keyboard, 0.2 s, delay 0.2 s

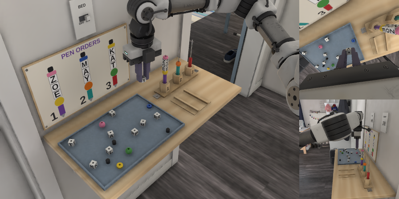R -25 528 737, -1 100 0, 83 1 56, 15. Camera 670, 0 65 76, 100 1 0

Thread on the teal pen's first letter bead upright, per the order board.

> d38 r18 w37 q4 x15
